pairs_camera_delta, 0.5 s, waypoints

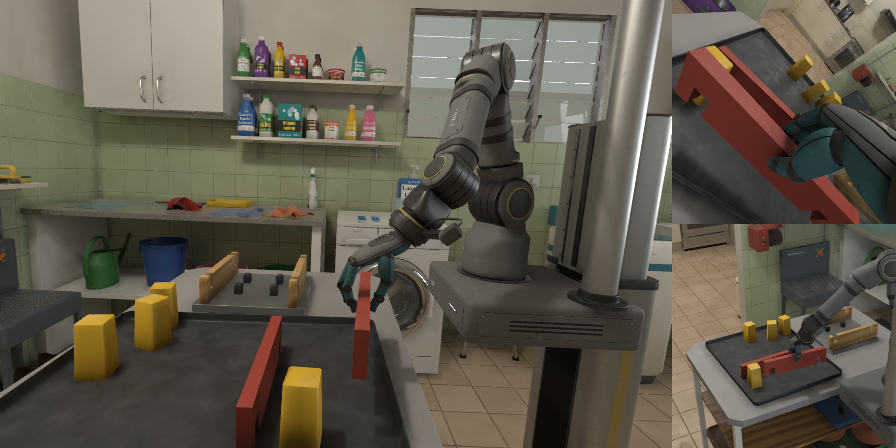R 49 121 546, -4 99 15, -100 -5 7, 13, tips 12 34 104, 20 60 105, 3 59 104. Base. Camera 325, 4 -99 -15

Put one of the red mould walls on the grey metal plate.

position x=-23 y=-37 z=+23 rotation rx=-0.1 ry=+3.0 rz=+0.5 grip=-13 thumb thumb_x=+2 thumb_y=+11 thumb_z=-5 index index_x=+0 index_y=-6 index_z=-1 middle middle_x=+0 middle_y=-6 middle_z=-2 | base forward=+0 left=+0 turn_left=+0.0
